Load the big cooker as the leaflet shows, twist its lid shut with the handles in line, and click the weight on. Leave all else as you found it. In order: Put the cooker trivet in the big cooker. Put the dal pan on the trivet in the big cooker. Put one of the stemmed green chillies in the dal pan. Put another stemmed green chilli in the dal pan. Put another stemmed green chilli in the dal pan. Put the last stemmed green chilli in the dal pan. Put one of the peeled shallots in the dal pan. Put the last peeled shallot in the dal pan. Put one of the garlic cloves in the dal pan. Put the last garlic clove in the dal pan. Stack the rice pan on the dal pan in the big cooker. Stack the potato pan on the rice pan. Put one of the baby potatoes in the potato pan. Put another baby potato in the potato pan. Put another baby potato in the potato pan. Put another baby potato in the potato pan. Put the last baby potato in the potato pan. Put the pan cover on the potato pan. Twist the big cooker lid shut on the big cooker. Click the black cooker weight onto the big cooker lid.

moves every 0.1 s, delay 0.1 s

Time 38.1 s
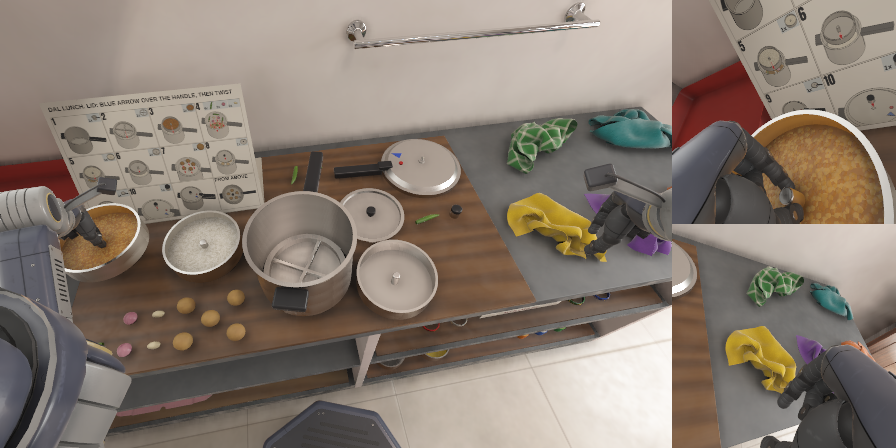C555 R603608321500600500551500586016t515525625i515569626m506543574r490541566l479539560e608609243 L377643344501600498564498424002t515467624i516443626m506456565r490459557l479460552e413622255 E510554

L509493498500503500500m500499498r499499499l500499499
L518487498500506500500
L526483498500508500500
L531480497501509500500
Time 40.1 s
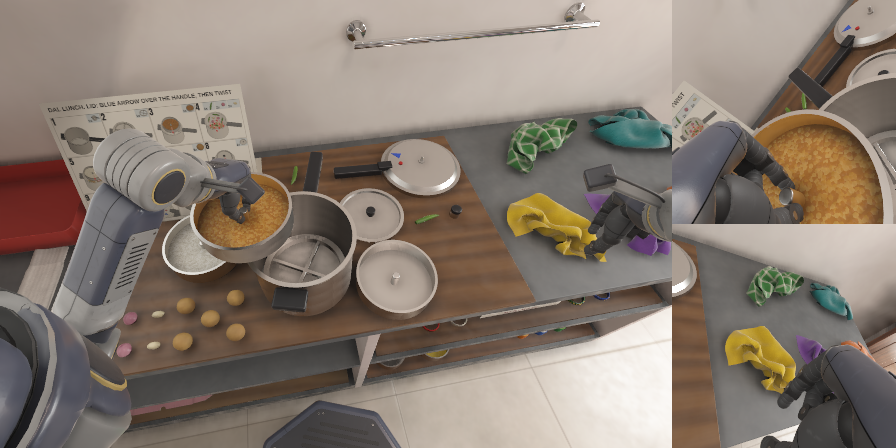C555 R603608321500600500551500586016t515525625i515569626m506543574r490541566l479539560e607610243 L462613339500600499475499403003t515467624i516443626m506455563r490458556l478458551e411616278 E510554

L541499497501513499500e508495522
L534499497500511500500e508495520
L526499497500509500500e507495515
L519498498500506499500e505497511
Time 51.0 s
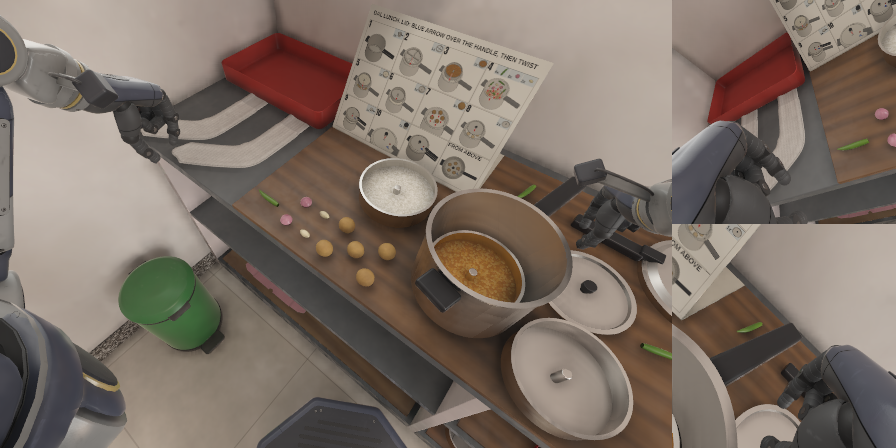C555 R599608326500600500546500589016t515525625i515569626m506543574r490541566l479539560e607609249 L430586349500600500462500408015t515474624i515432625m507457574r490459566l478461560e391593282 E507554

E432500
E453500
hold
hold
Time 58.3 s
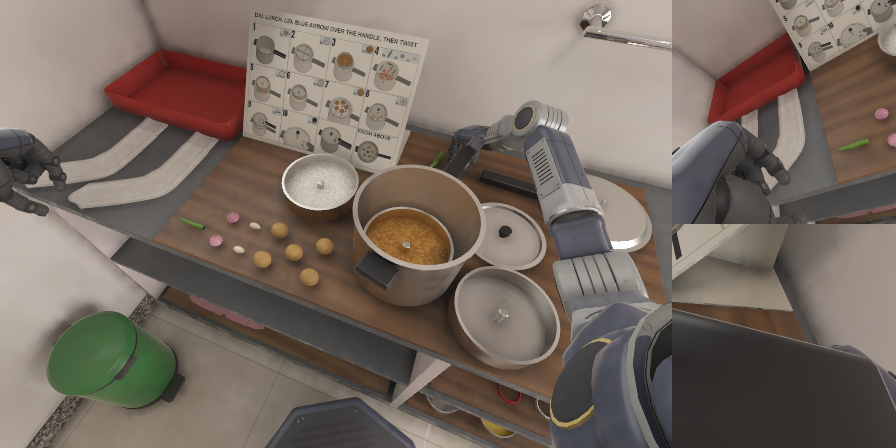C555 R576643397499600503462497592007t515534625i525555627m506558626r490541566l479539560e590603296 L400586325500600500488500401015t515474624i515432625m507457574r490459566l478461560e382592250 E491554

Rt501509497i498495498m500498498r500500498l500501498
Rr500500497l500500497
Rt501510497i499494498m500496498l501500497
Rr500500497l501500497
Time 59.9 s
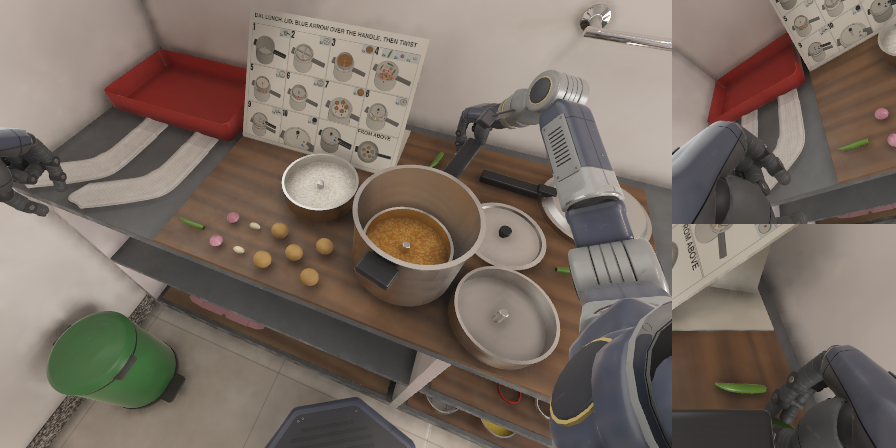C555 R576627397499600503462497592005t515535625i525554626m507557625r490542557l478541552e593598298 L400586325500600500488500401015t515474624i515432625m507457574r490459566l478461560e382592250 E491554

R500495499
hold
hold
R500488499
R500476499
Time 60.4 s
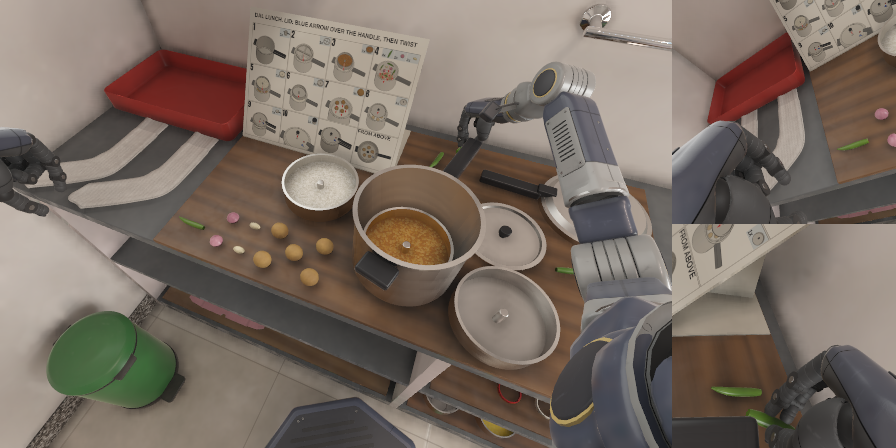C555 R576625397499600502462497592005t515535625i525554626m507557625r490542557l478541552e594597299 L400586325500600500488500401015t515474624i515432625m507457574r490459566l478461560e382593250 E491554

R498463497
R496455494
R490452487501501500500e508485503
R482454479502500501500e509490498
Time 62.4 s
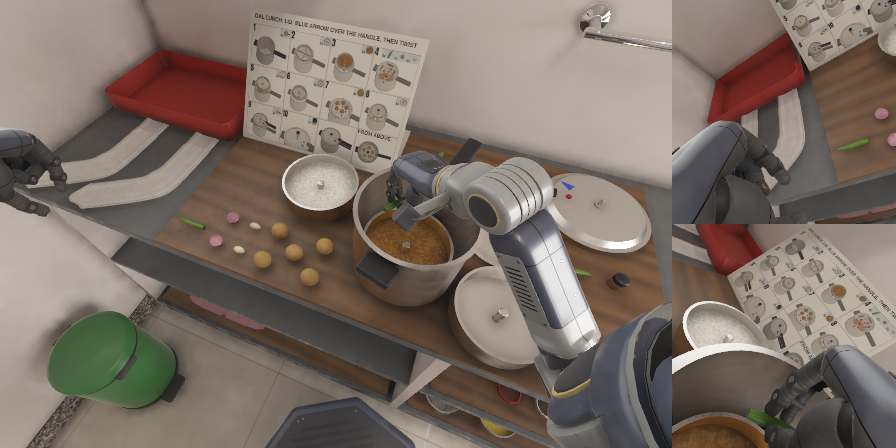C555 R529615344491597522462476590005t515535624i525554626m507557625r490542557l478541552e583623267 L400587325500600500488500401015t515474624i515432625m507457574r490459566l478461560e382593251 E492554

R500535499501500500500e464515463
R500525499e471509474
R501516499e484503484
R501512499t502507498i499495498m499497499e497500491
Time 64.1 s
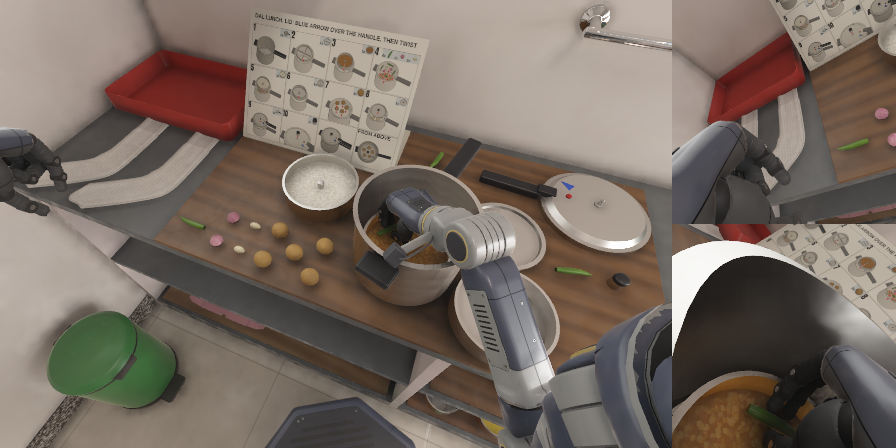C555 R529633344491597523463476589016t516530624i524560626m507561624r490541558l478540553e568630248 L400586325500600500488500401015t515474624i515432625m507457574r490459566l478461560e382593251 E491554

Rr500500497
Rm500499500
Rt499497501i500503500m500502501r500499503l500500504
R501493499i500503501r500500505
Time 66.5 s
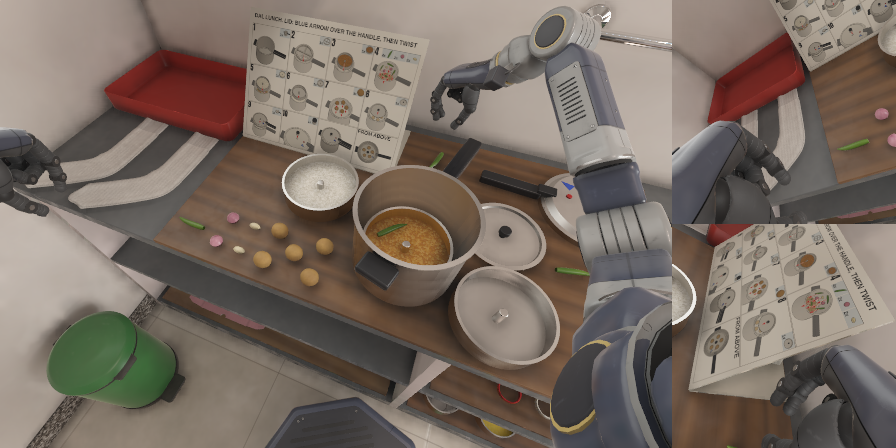C555 R561610398496600503432495573024t515527625i523567626m506566625r490540566l479539560e591586308 L400586325500600500488500401015t515474624i515432625m507457574r490459566l478461560e382593250 E491554

R513537519499497498500
R508533511
R504526504500499499500
R501517499
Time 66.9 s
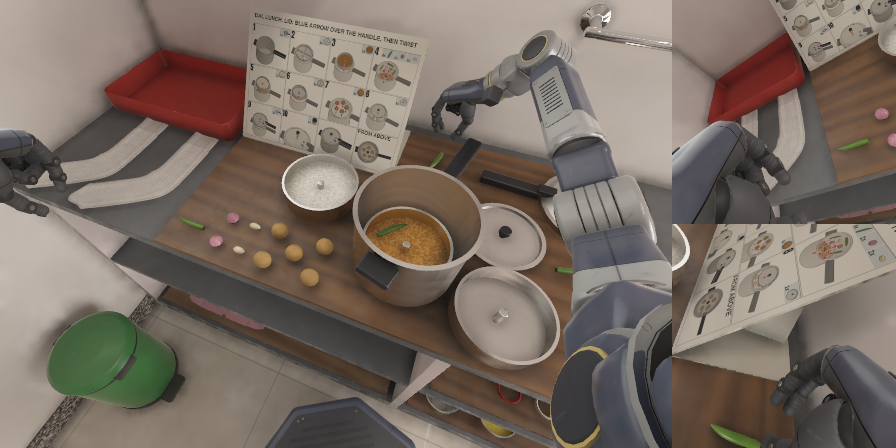C555 R566625406498600502429497570024t515527625i523567626m506566625r490540566l479539560e585584312 L400587325500600500488500401015t515474624i515432625m507457574r490459566l478461560e382593250 E491554

hold
hold
R501499499
hold
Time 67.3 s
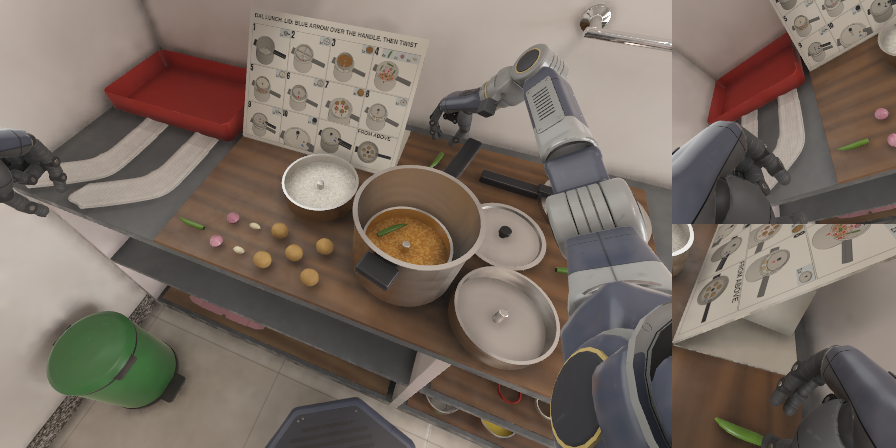C555 R566628406498600502429497570024t515527625i523567626m506566625r490540566l479539560e585585312 L400586325500600500488500401015t515474624i515432625m507457574r490459566l478461560e382593250 E491554

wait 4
R499499498
hold
hold
R501499499
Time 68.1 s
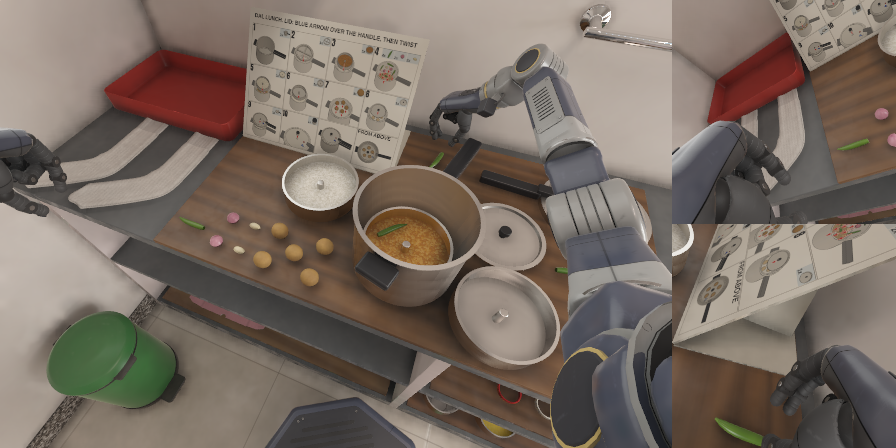C555 R566628405498600502429497570024t515527625i523567626m506566625r490540566l479539560e585585312 L400586325500600500488500401015t515474624i515432625m507457574r490459566l478461560e382593250 E491554

R501500499
R500506498
R499514498500501500500
R500521498
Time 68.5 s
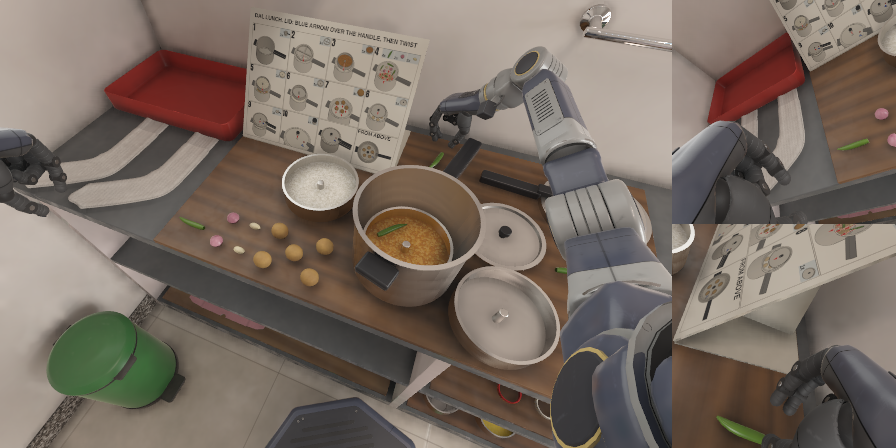C555 R566630405498600502429497570024t515527625i523567626m506566625r490540566l479539560e585586312 L400586325500600500488500401015t515474624i515432625m507457574r490459566l478461560e382593250 E491554

R500524498
R500521498
R500517498
R500511499
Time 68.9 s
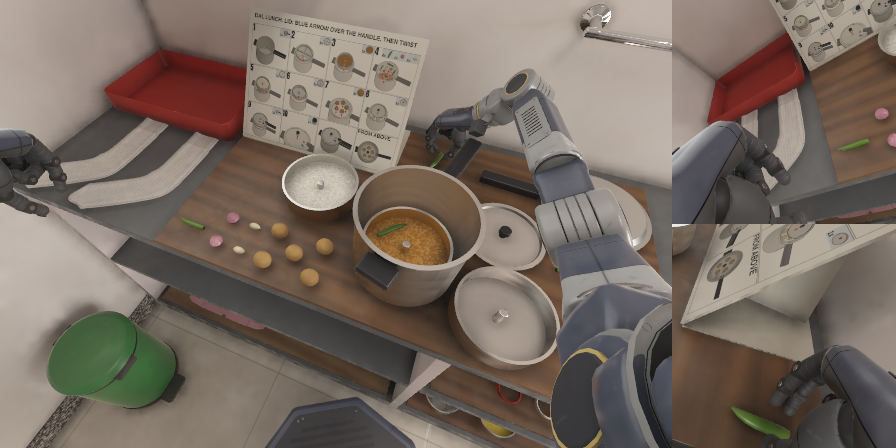C555 R566640405498600501429498571024t515527625i523567626m506566625r490540566l479539560e583589311 L400587325500600500488500401015t515474624i515432625m507457574r490459566l478461560e382593250 E491554

R500508499
R500504499
hold
hold
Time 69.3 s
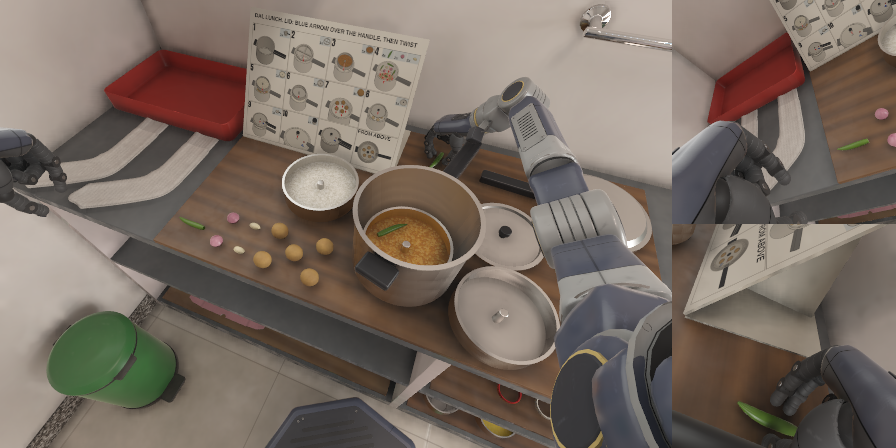C555 R566643405498600502429498571024t515527625i523567626m506566625r490540566l479539560e581590312 L400586325500600500488500401015t515474624i515432625m507457574r490459566l478461560e382593250 E491554

R500499498t500506500i500495500m500496500
Rm500495500
Rt500506500i500494500m500495500
Rt500506500i500494500m500495500
Rt500505500i500494500m500495500
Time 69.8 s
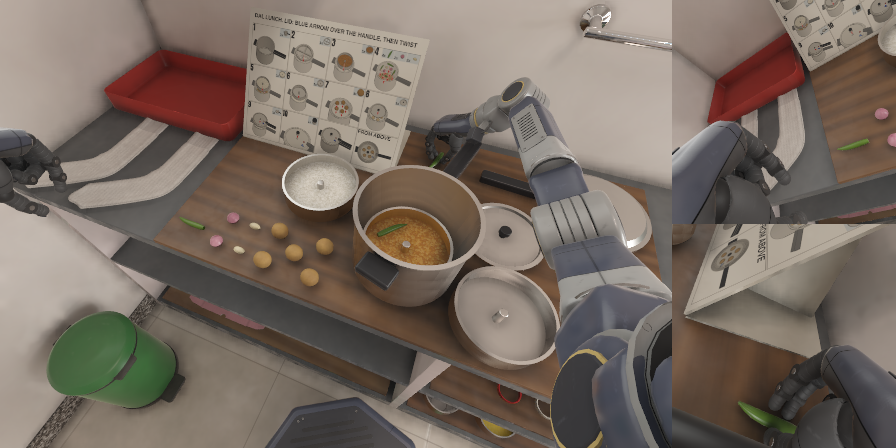C555 R566643405498600502429498571012t515534625i524560626m506561625r490540566l479539560e582590311 L400586325500600500488500401015t515474624i515432625m507457574r490459566l478461560e382593250 E491554

Rt500505500i500494500m500495500
Rt500506500i500494500m500494500
Rt500503499i500498499m500499499
Rt501508497i499497498m500497498r500501498l500500498
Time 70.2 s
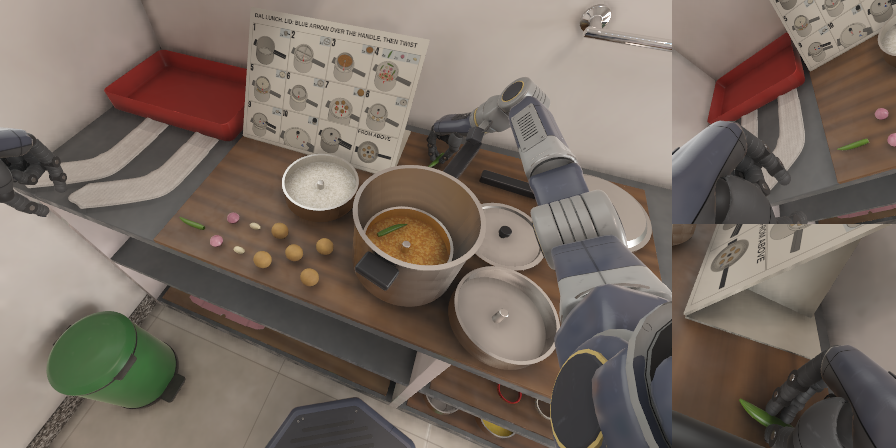C555 R566643405498600502429497571005t515536626i524556626m507557626r490540566l479539560e582590312 L400586325500600500488500401015t515474624i515432625m507457574r490459566l478461560e382593250 E491554

Rt501509496i499497498r500500497l501500497
Rt501510497i499495499m499495498
Rr500500497l501501497
Ri499494498r500500497
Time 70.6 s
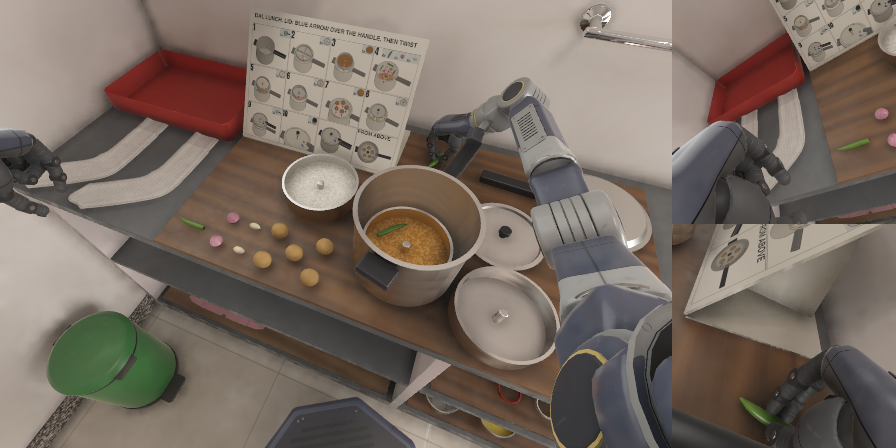C555 R566643405498600502429498571004t515537624i524556626m506557625r491540563l479539557e582590311 L400587325500600500488500401015t515474624i515432625m507457574r490459566l478461560e382593250 E491554

Rl500500498
Rr500500497l500500498
R500496499
R500492499
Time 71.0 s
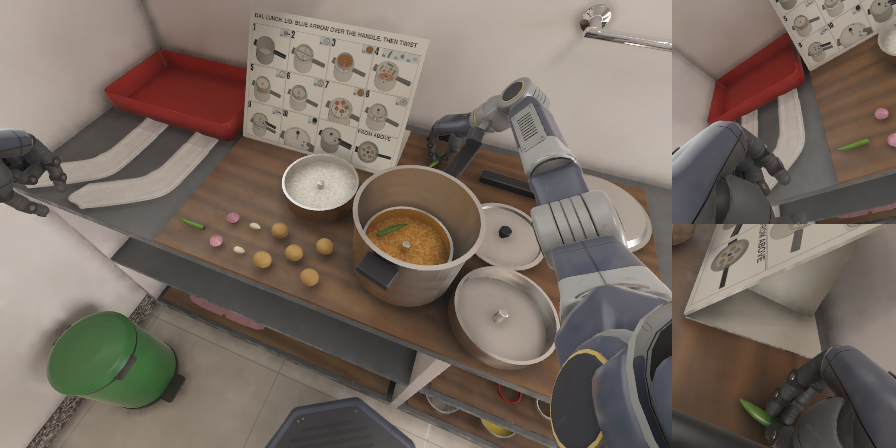C555 R566643405498600502429498571004t515537625i524555626m506557625r491540560l479540554e582590311 L400587325500600500488500401015t515474624i515432625m507457574r490459566l478461560e382593250 E491554

R500486499r499501499l500501499
R500482499e506493500
R500475498
R501470498i499496499r500501499l500501499
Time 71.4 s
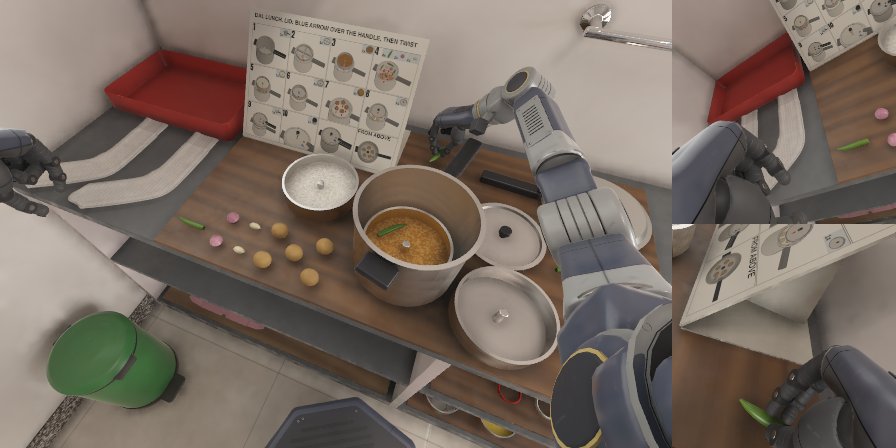C555 R566636405498600502429498571004t515537625i524555626m506557625r490541559l478541553e583589311 L400586325500600500488500401015t515474624i515432625m507457574r490459566l478461560e382592250 E492554

R500471499
R500476499
R500487499
hold
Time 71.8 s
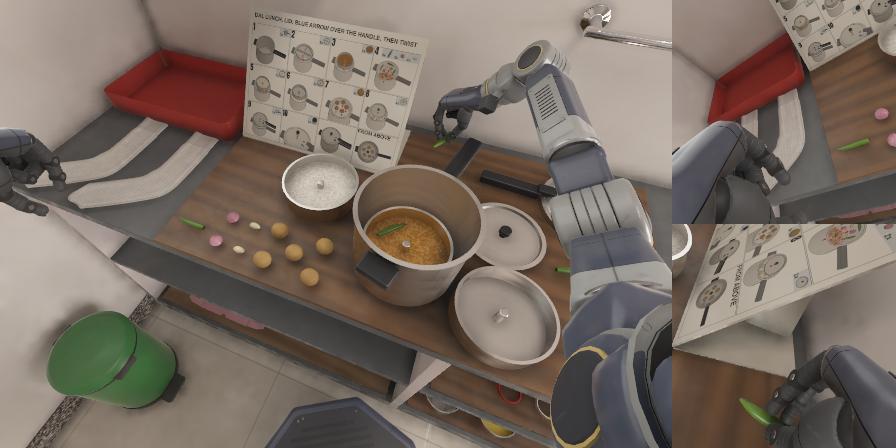C555 R566625405498600502429497571004t515537625i524556626m506557625r490541558l478542552e586585312 L400586325500600500488500401015t515474624i515432625m507457574r490459566l478461560e382592250 E491554

R500499499
hold
R500497498
R499488496
R497478493501499500500
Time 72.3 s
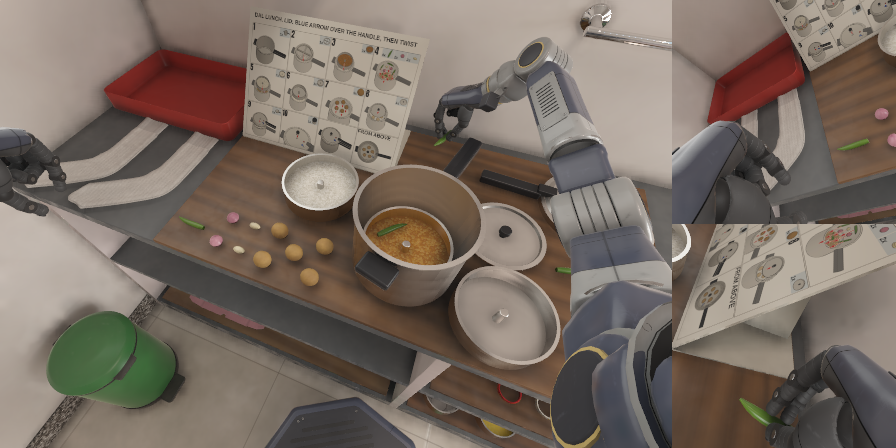C555 R566625405498600502429497571004t515537625i524556626m506557625r490541558l478542552e586585312 L400586325500600500488500401015t515474624i515432625m507457574r490459566l478461560e382592250 E491554

R492470483501495501500
R486467472501492502500
R481467464502490502500e515507486
R478469459502488503500
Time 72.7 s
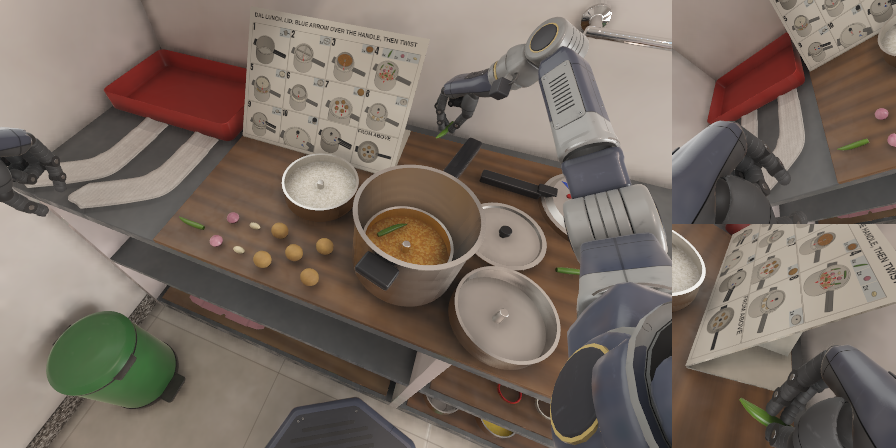C555 R562613398497600503425496566004t515537625i524556626m506557625r490541558l478542552e590586309 L400586325500600500488500401015t515474624i515432625m507457574r490459566l478461560e382592250 E492554

R477471457501487503500
R476472457501486504500t500509497i499494498r500501499
R475476455501486504500
R475481453501486504500
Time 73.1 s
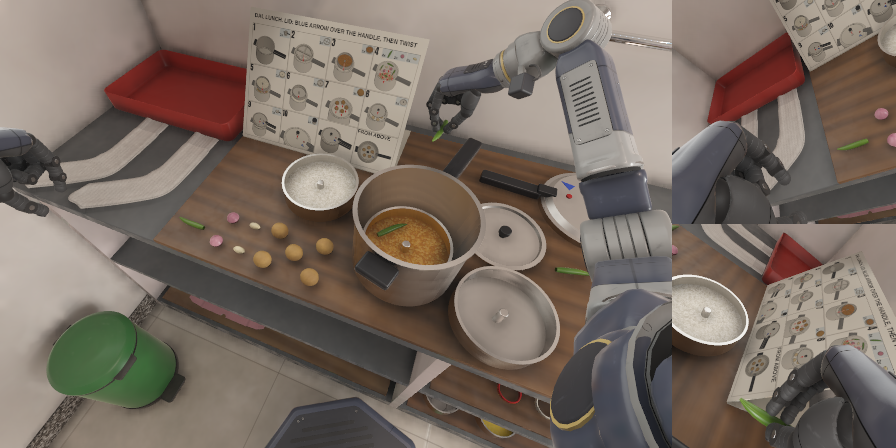C555 R552600381492600505414490550004t515537625i524556626m506557625r490542558l478542552e595590303 L400586325500600500488500401015t515474624i515432625m507457574r490459566l478461560e382593250 E491554

R474489451501485504500e502514488
R473496450501484504500
R473504450500484504500
R474512452500485505500
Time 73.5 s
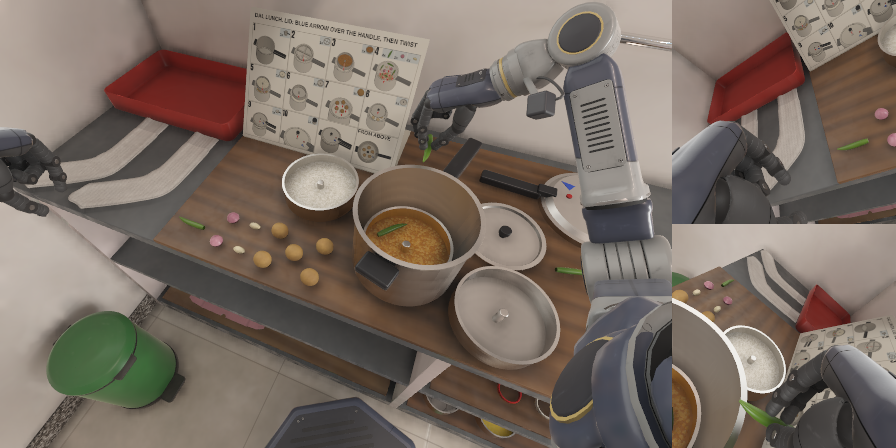C555 R541595361486599506406485530004t515537625i524555626m506557625r490542557l478542552e595596298 L400586325500600500488500401015t515474624i515432625m507457574r490459566l478461560e382593250 E492554

R475520454500486505500
R476526457500486504500
R479533462499488503500e488528473
R483540468499490503500
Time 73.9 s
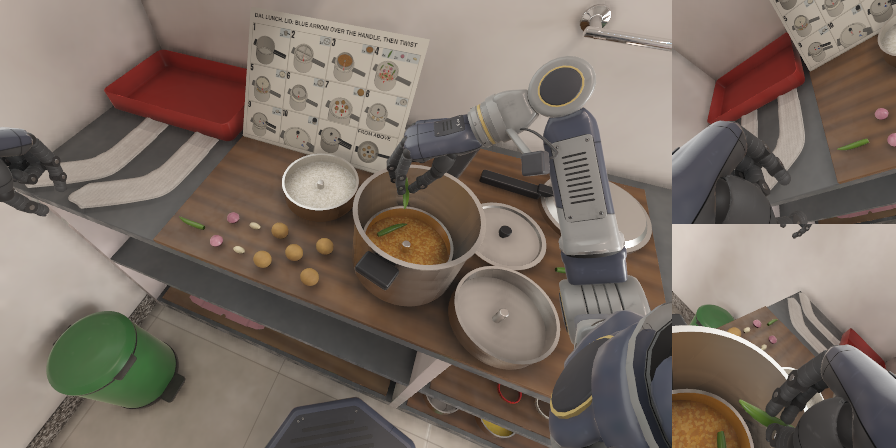C555 R529603341479598503403479510004t515537625i524555626m506557625r490542557l478542552e591609289 L400586325500600500488500401015t515474624i515432625m507457574r490459566l478461560e382592250 E491554

R489546477500493502500
R493547485500496501500
R496540492500498501500
R499531497
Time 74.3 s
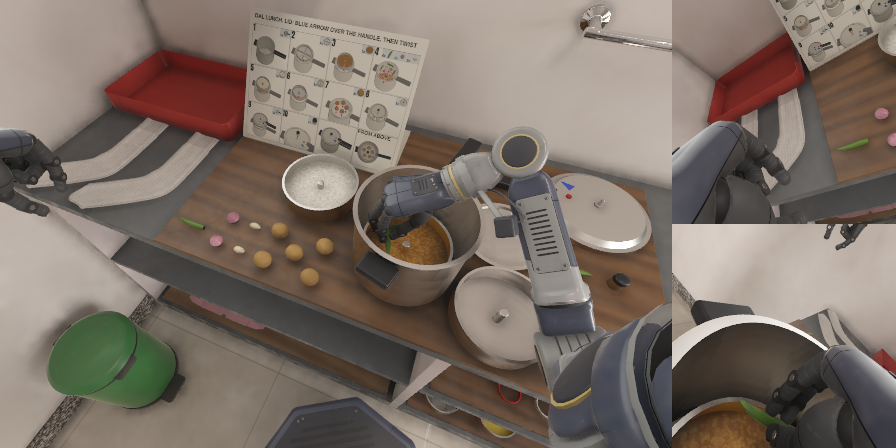C555 R524622331476597500403476499004t515537625i524555626m506557625r490542557l478542552e583621275 L400587325500600500488500401015t515474624i515432625m507457574r490459566l478461560e382593250 E491554

R501522499
R501514499t501507498i499496498m500497499
R501507500t500502500i500499500m500499500
Rt500499500i500501500m500501500
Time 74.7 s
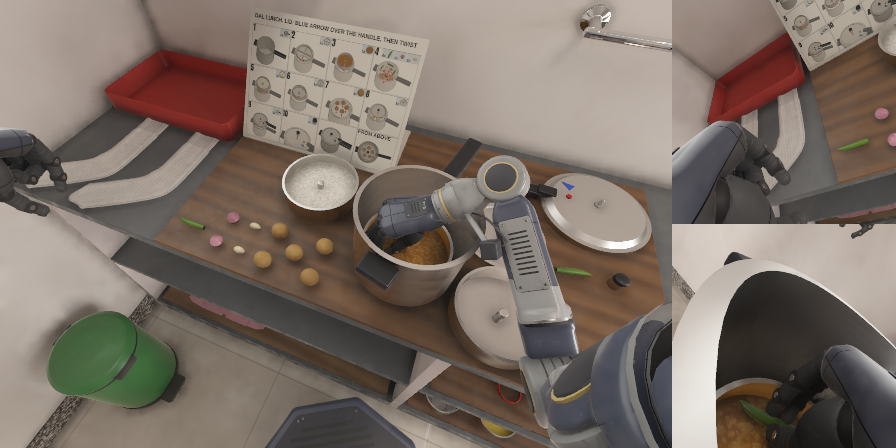C555 R523633330476597500403476499004t515537625i524555626m506557625r490542557l478542552e579625269 L400587325500600500488500401015t515474624i515432625m507457574r490459566l478461560e382593250 E491554

Rt500498500i500502500m500502500
Rt500496500i500503500m500503500
Rt500495500i500504500m500504500
Rt500494500i500505500r500499504l500499502
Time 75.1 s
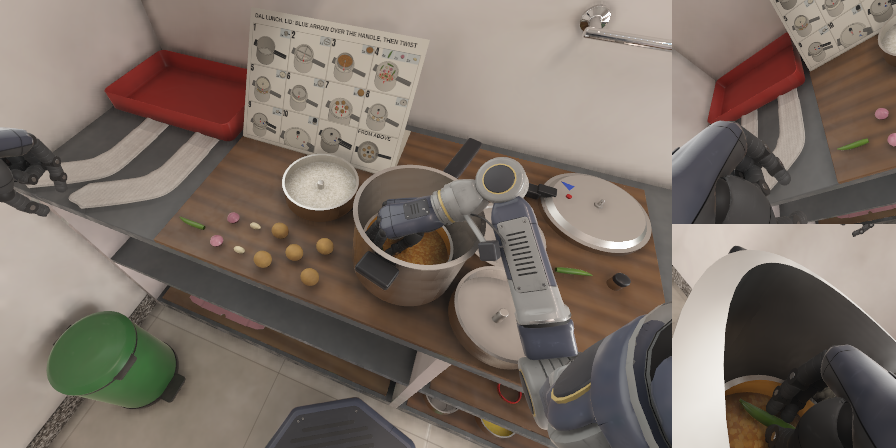C555 R523634330476597500403476499008t515536625i524557626m506559626r490542557l478542552e579625269 L400587325500600500488500401015t515474624i515432625m507457574r490459566l478461560e382593250 E491554

Rl501497503
Rl500499503
Rt500496500r500498504
Rl500500502
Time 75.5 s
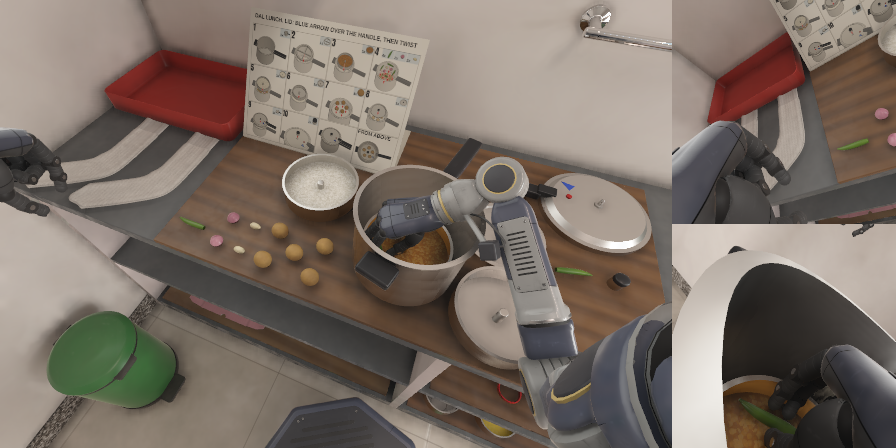C555 R523633330476597500403476499015t515532624i524562626m506562626r490541561l479540555e579625269 L400587325500600500488500401015t515474624i515432625m507457574r490459566l478461560e382593250 E491554

Rr500499503
Rr500500502l500500502
Rl500500502
Rr500500502
R500499499t501499501r500501501
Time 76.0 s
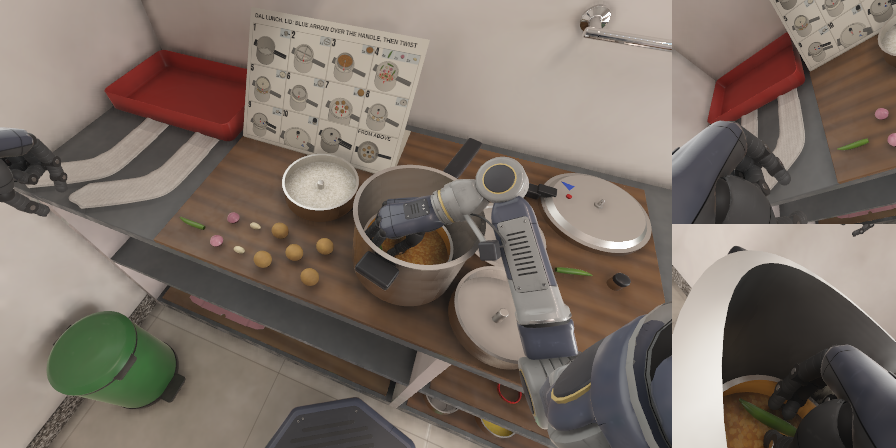C555 R523633330476597500403476499017t515531624i524562626m506562626r490540565l478540558e579625269 L400587325500600500488500401015t515474624i515432625m507457574r490459566l478461560e382593250 E491554

R500491499l501500501
R501480499500499500500e511492511
R501469499t500502500e515488517
R501462499l500499501
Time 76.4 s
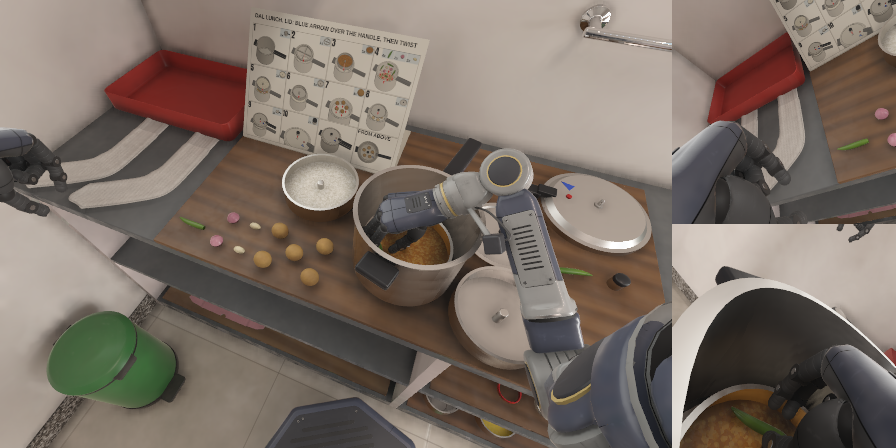C555 R523628330476597500403476498018t516530625i524562626m506562626r490540566l479540559e581623271 L400587325500600500488500401015t515474624i515432625m507457574r490459566l478461560e382593250 E492554

R500456499
R500453499
R500455499
R500460499
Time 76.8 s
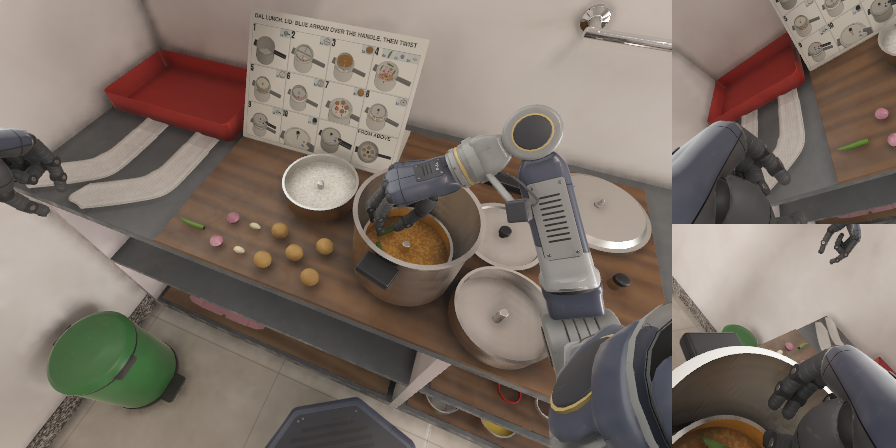C555 R523609330476597500403476498016t515531625i524562626m506562626r490540566l479539560e587616281 L400587325500600500488500401015t515474624i515432625m507457574r490459566l478461560e382593250 E491554

R501469499e510482519
R501478499
R501488499
hold
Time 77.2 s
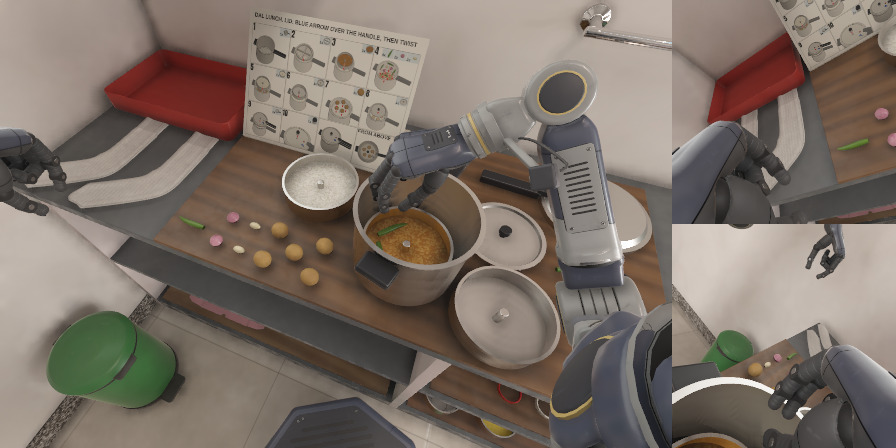C555 R523596330476597500403476498016t515531625i524562626m506562626r490540566l479539560e591608290 L400586325500600500488500401015t515474624i515432625m507457574r490459566l478461560e382592250 E491554

hold
R500500499
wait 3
R501500500
hold
R501500499
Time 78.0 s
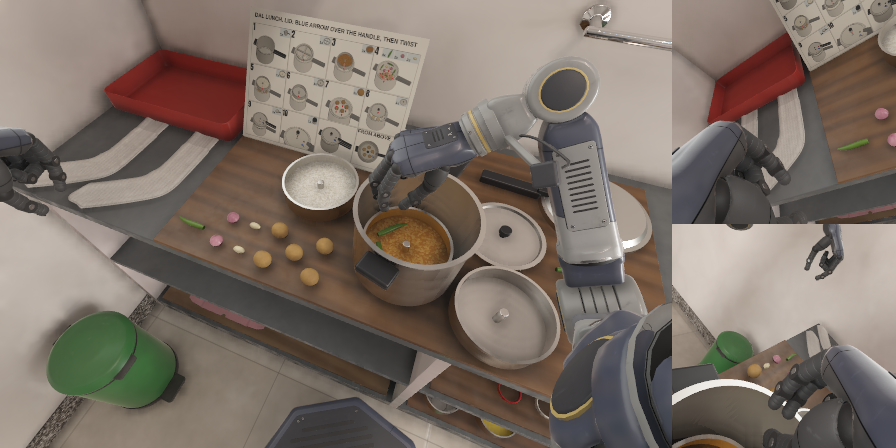C555 R523596330476597500403476498016t515531625i524562626m506562626r490540566l479539560e591607291 L400586325500600500488500401015t515474624i515432625m507457574r490459566l478461560e382592250 E491554

hold
hold
R500498499 L501497499
R500492499e500492500 L501491499e500491500
R501484499e500483499 L500483499e500483500
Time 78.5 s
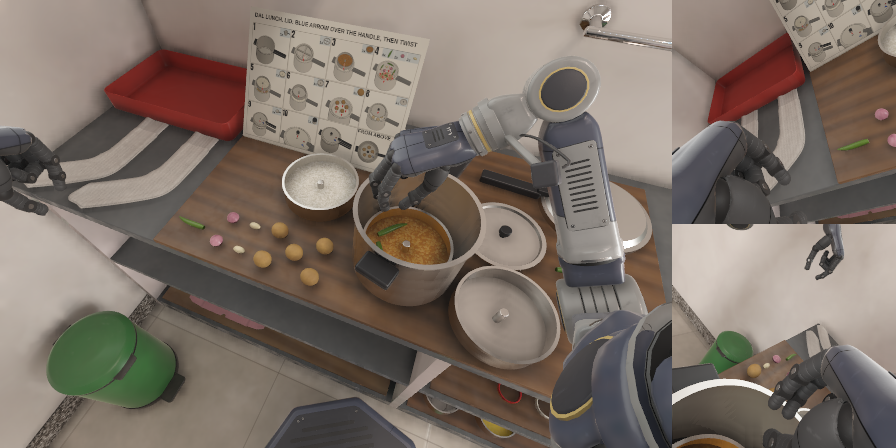C555 R523596330476597500403476498016t515531625i524562626m506562626r490540566l479539560e591608291 L401586325500600500488500401015t515474624i515432625m507457574r490459566l478461560e382592251 E491554

R501477499e500477501 L500477499e500478501
R501473498e501475504 L501473498e499475503
R500475499e500477503 L501475499e499477502
R500479499e499479501 L500479500e500479501
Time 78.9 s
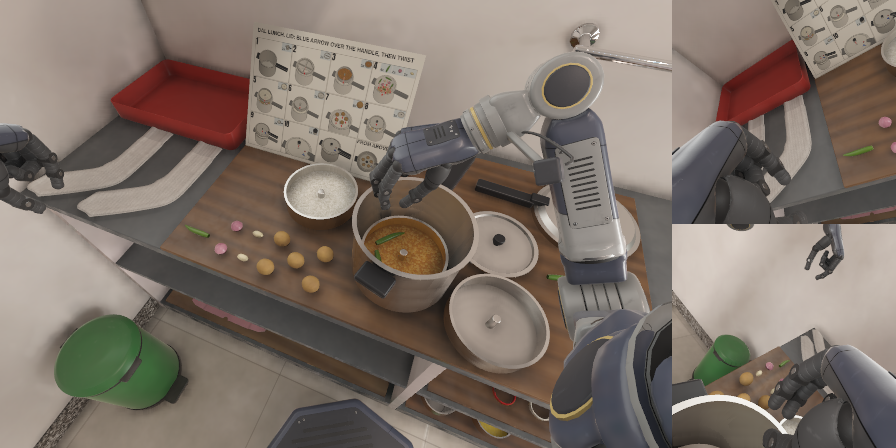C555 R523594330476597500403476498016t515531625i524562626m506562626r490540566l479539560e591608291 L401584325500600500488500401015t515474624i515432625m507457574r490459566l478461560e382592251 E492554

R500481499e499480499 L500481499e500480500
R501479499e500479500 L501479499e500479500
R501480499e500480500 L501479499e500480500
R501485499e499483497 L501484499e502484499
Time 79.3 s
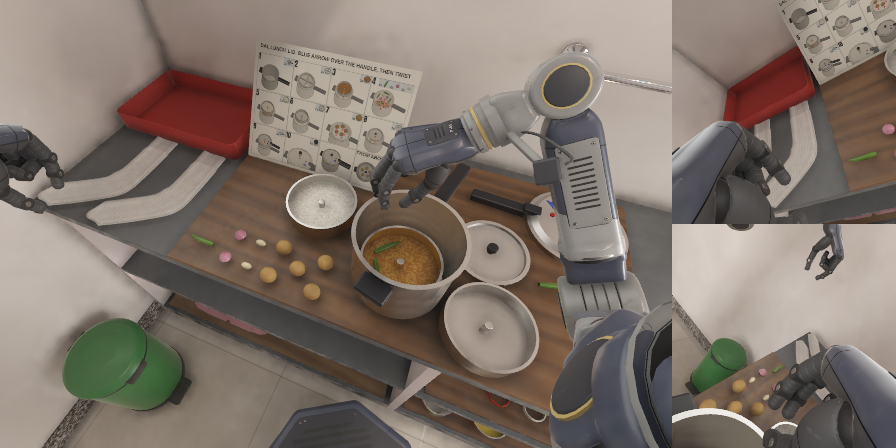C555 R523595330476597500403476498016t515531625i524562626m506562626r490540566l479539560e591608291 L401585325500600500488500401015t515474624i515432625m507457574r490459566l478461560e382592251 E492554

R501493499e499491497 Le502492498
hold
hold
hold
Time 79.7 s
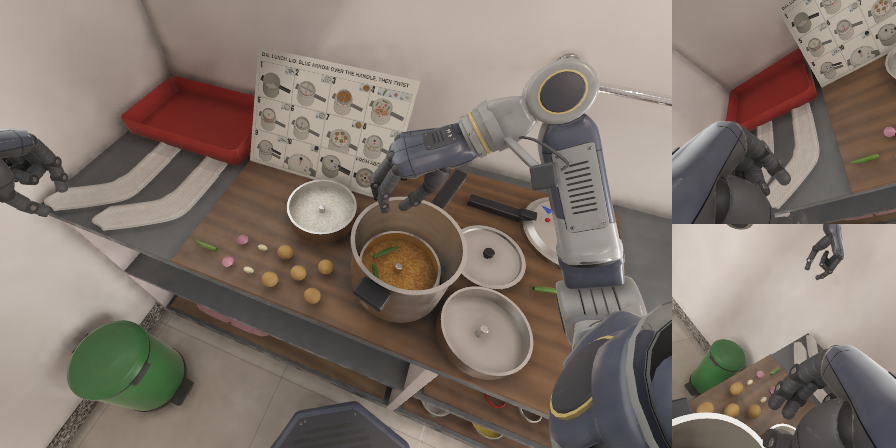C555 R524596330476597500403476498016t515531625i524562626m506562626r490540566l479539560e591608290 L401587325500600500488500401015t515474624i515432625m507457574r490459566l478461560e382592250 E491554

R500499499
hold
B500498492
B498495477
B497492460
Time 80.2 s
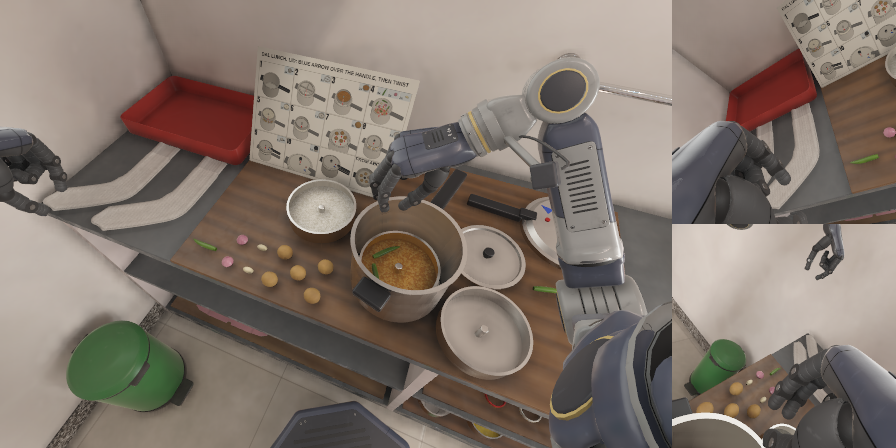C555 R524596330476597500403476498016t515531625i524562626m506562626r490540566l479539560e593607289 L401586325500600500488500401015t515474624i515432625m507457574r490459566l478461560e383592252 E492554

B496490447
B496488438
B495487433
B495486434
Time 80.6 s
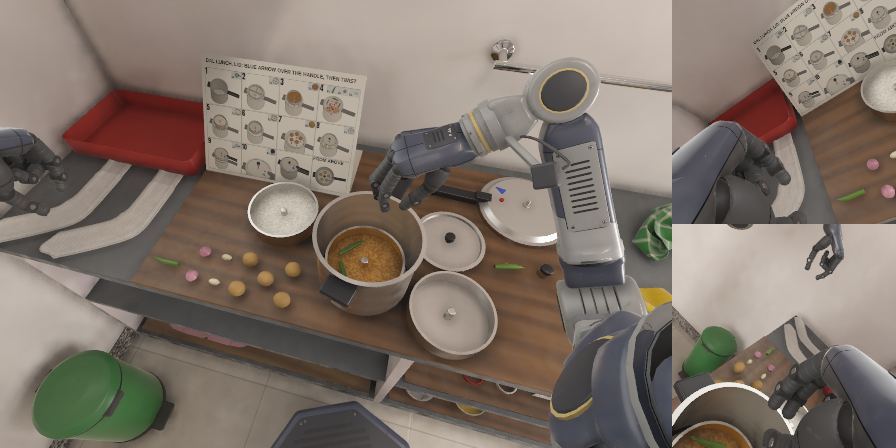C555 R524596330476597500403476498016t515531625i524562626m506562626r490540566l479539560e591607290 L401586325500600500488500401015t515474624i515432625m507457574r490459566l478461560e382592250 E492554

B495488439
B496490449
L499499498 B497493463
B499496480
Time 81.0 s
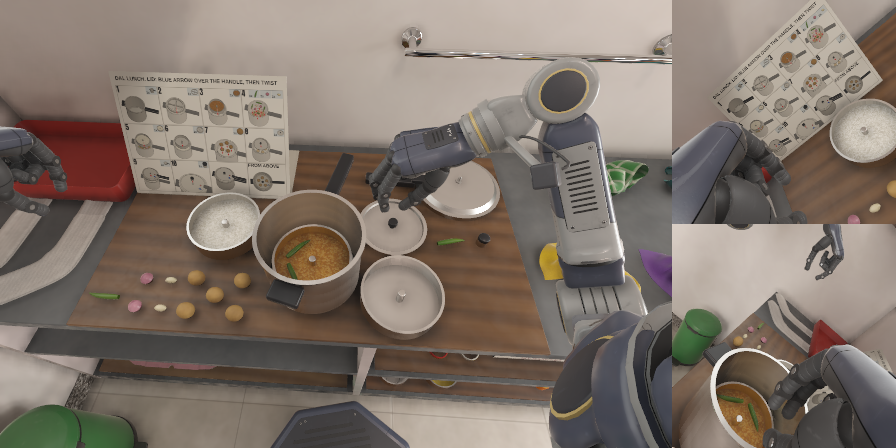C555 R523596330476597500403476498016t515531625i524562626m506562626r490540566l479539560e590608290 L400586325500600500488500401015t515474624i515432625m507457574r490459566l478461560e381592250 E491554

hold
hold
hold
hold
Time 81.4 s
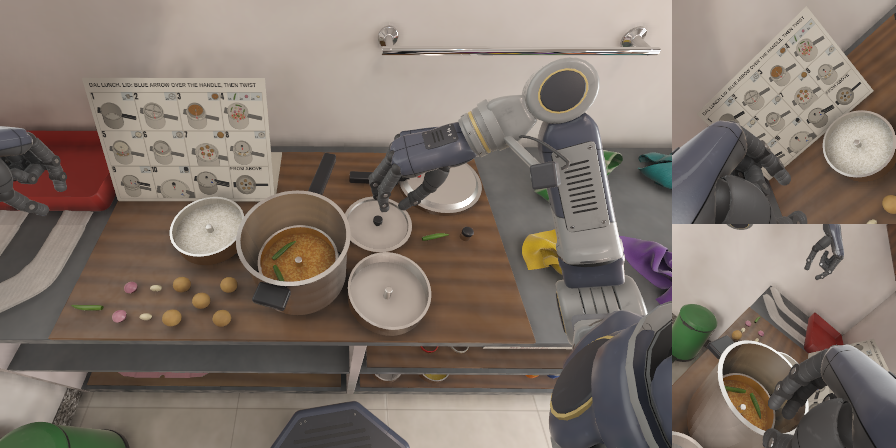C555 R523596330476597500403476498016t515531625i524562626m506562626r490540566l479539560e591608290 L400586325500600500488500401015t515474624i515432625m507457574r490459566l478461560e382592250 E491554

hold
hold
hold
hold
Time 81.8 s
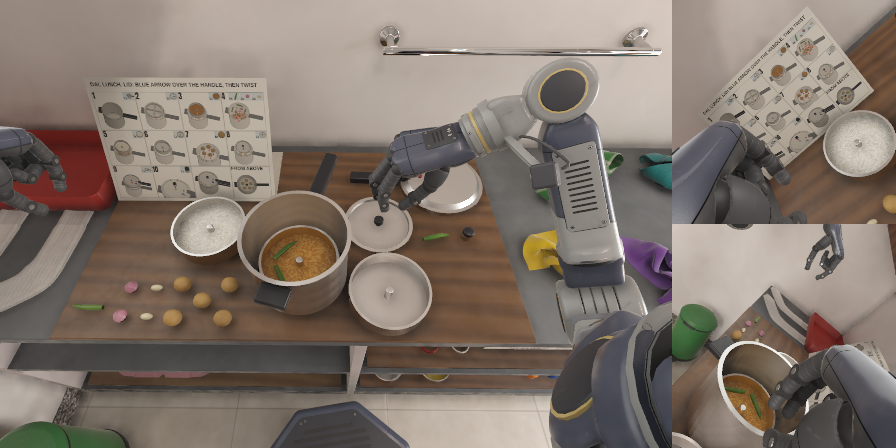C555 R523596330476597500403476498016t515531625i524562626m506562626r490540566l479539560e591607290 L400586325500600500488500401015t515474624i515432625m507457574r490459566l478461560e382592250 E491554

hold
R504499501500504499500t500496500i500504500m500504500
R508497504500508499500
R512496508500512499500
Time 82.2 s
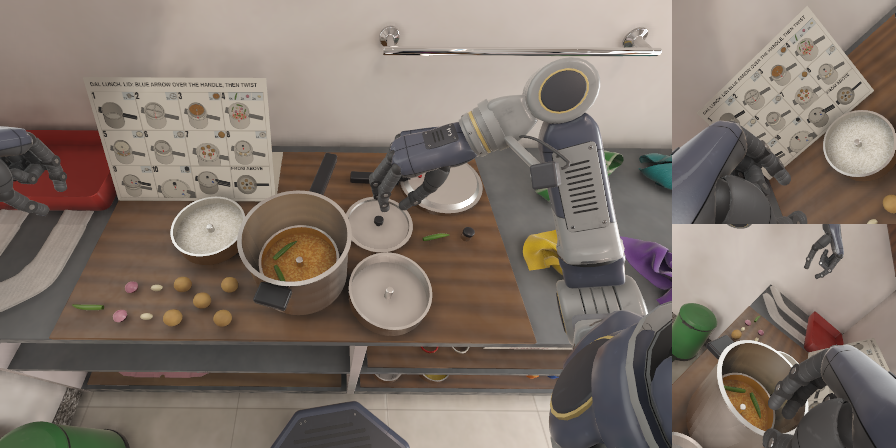C555 R524596330477597500403477500017t515531625i524563626m506563626r490540566l479539560e591607290 L401586325500600500488500401015t515474624i515432625m507457574r490459566l478461560e382592250 E492554

R514496510500515498500
R515496511500516497500
R516496512500517497500
R517497513499518497500
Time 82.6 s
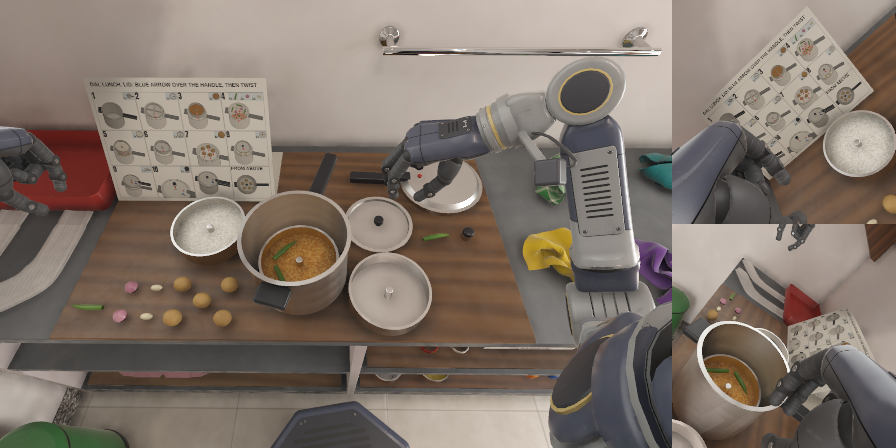C555 R529595335480598504404479520024t515528625i524566626m506566626r490540566l479539560e593607288 L401586325500600500488500401015t515474624i515432625m507457574r490459566l478461560e382592250 E491554

R517498512499519498500
R517500512499518498500
R517501512499518497500
R517503513499518497500e506497496
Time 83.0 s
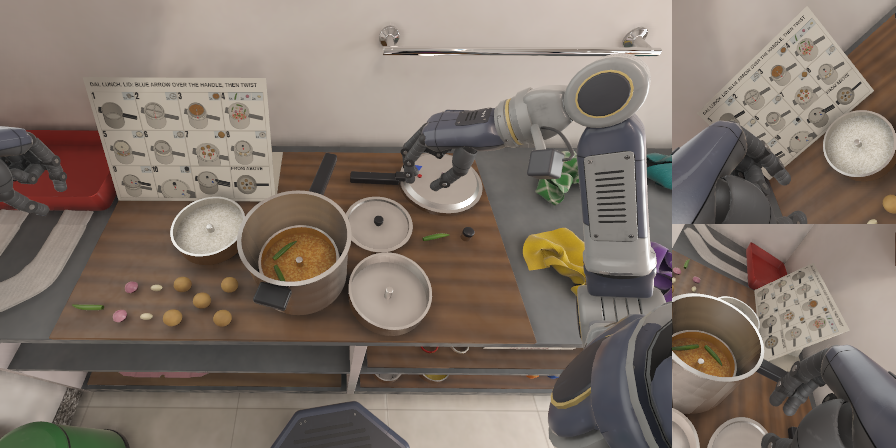C555 R537594341485599508413483546024t515527625i524566626m506566626r490540566l479539560e596606286 L401586325500600500488500401015t515474624i515432625m507457574r490459566l478461560e382592250 E491554

R516505513499518498500e505499495
R516508512499518498500
R516511512498518498500
R516516513498518498500
